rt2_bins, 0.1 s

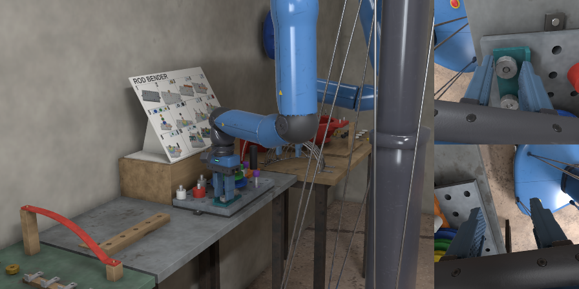R 281 -165 138, 0 0 -100, -99 -11 0, 58. L 344 114 62, 0 0 -100, 99 -16 0, 34. Base. Camera -472 1233 546, 58 -78 -23, -80 -59 -2

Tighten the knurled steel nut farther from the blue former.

0 128 128 128 128 128 128 99 128 128 128 128 128 168 163 128 128 128
